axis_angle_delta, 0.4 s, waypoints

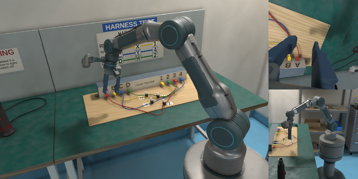R 563 349 148, 2 27 -96, 4 96 28, 50. Base. Camera -435 517 679, 84 -28 -47, -35 -94 -7

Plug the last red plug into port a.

position: -2.5 0.3 1.4; rotation: -0.24 0.92 0.32 0.5
base: 0.0 0.0 0.0
